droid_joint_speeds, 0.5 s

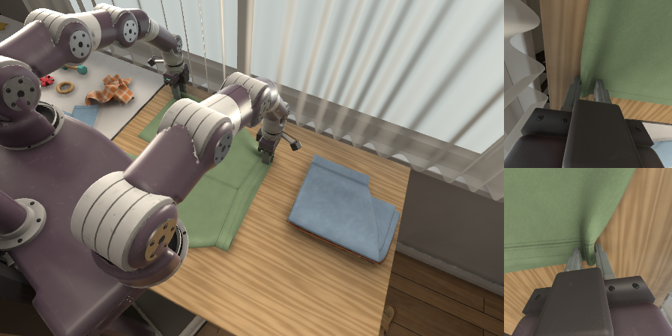R joints -12 86 10 47 0 38 -94, 551 -85 15, -1 0 -100, 96 27 -1, 28. L joints 20 91 7 38 0 44 -94, 549 365 14, -1 0 -100, -96 -27 1, 28. Torso joints 830. Base. Camera 37 -402 847, 44 33 -83, 65 -75 5

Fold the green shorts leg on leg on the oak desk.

[0.00, 0.00, 0.00, 0.00, 0.00, 0.00, 0.00, 0.76, 0.00, 0.00, 0.00, 0.00, 0.00, -0.01, 0.00, 0.77, 0.000, 0.000, 0.000, 0.000]
